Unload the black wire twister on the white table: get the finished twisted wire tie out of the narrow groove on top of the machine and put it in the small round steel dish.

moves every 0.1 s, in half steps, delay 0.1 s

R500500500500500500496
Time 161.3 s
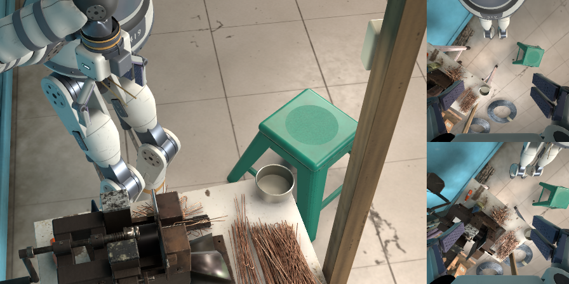C551 R456732457500600500559500581120e396706455 L499715528500600500559500581120e514684588

R506502498499498501500
R516506497496496504485
R537510491491492508500
R559516485485488513466
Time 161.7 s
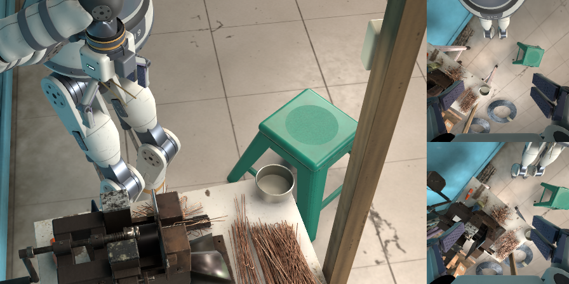C551 R458732456498600498558503582115e398705455 L499715528500600500559500581120e514684588

R584522477479482519500
R605528471473476524476
R624534468469472528500e645480531
R631536467466472528473e653490546
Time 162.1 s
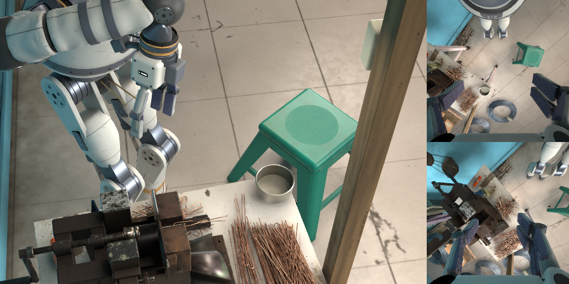C551 R476737451484597482544523587068e416699459 L499715528500600500559500581120e514684588

R631540464464470529500e655498566
R629544458461468529473e650512581
R615554449461466529500e635538573
R597560438461466529500
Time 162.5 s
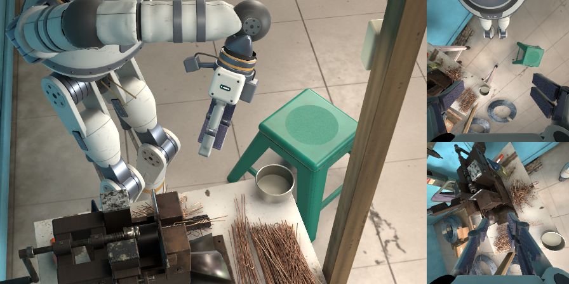C551 R502746444470584455517551584030e448699472 L499715528500600500559500581120e514684588

R565564434466470525500
R535564437472476520500
R510550451481484512500
R498534467488490508500
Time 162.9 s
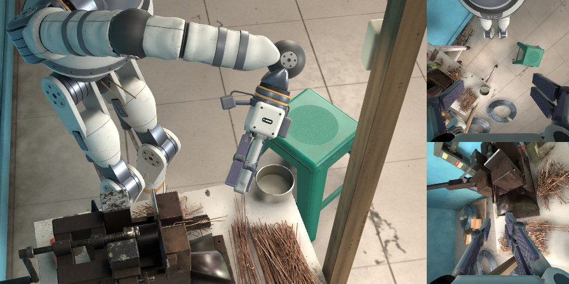C551 R514759431467567434493568573029e466712479 L499715528500600500559500581120e514684588

R495518483494494502500
hold
hold
hold
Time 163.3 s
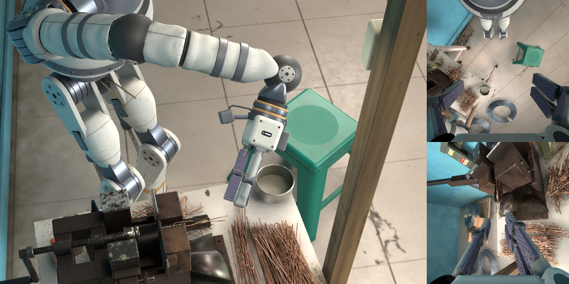C551 R513762428468564430489571570029e466713478 L499715528500600500559500581120e514684588

R499502499
R493506493
R487512485500498500500
R477520475
R475526469500496500500e476500470
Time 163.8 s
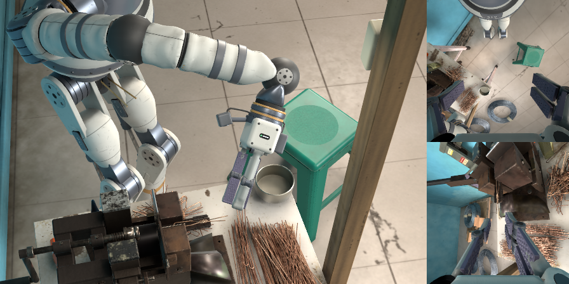C551 R512763427468564430489571570029e465713476 L499715528500600500559500581120e514684588

R478524472e482504473
R487520479e487506482
R494510490
hold
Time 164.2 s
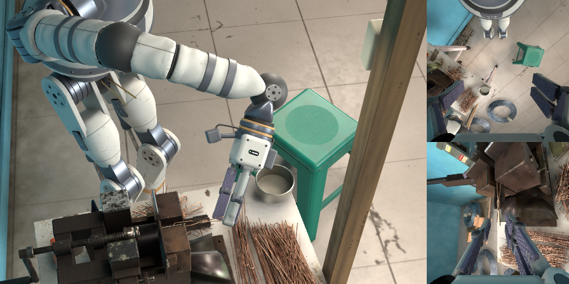C551 R508768421470564429488571570029e461713472 L499715528500600500559500581120e514684588

hold
R500500500500500500471
hold
hold
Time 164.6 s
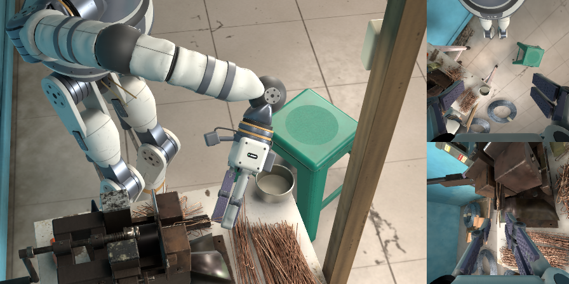C551 R507768421470564430488571570029e461713471 L499715528500600500559500581120e514684588

hold
hold
hold
hold
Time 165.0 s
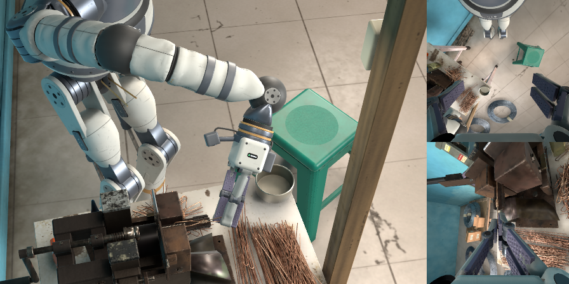C551 R507768421470564430488571570000e461713471 L499715528500600500559500581120e514684588

hold
R506490500
R517480504
R536476511
R555478523501498499500
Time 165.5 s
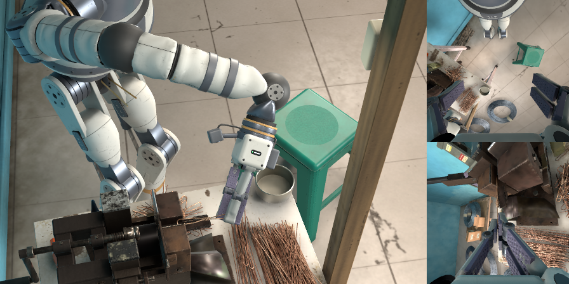C551 R510766421469564430488571570000e462714472 L499715528500600500559500581120e514684588

R571492550513492491500
R575506578525486483500
R571520598538482477500
R564528609546480473500e489488494
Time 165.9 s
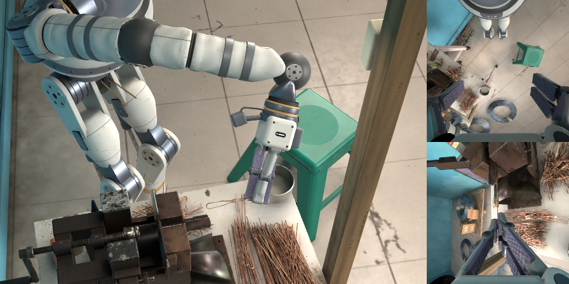C551 R523765433479574437488562577000e469717480 L499715528500600500559500581120e514684588

R559534611550480472500e480490480
R557538612551478470500e482494476
R559546611549480470500e486508475
R556552605547480472500
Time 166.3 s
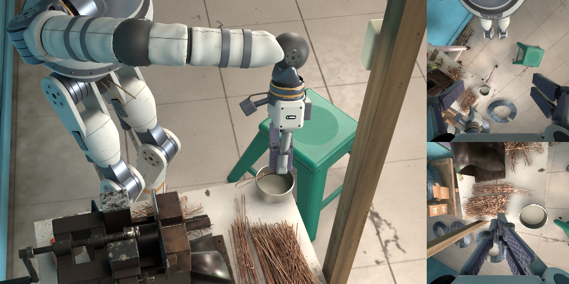C551 R536772456502593464485536592000e467716478 L499715528500600500559500581120e515685588

R545562583540484478500
R536560562531488481500
R523546538521492487500
R514530522512494492500
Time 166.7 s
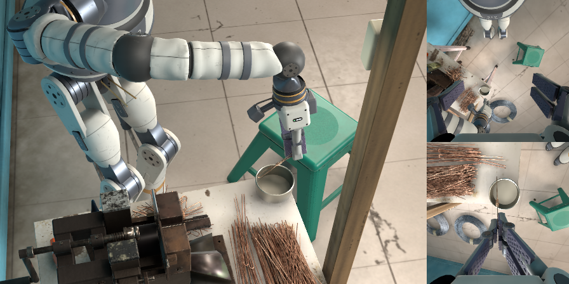C551 R544784472518598488479516597000e467721474 L499715528500600500559500581120e514684588

R506516510
hold
hold
hold
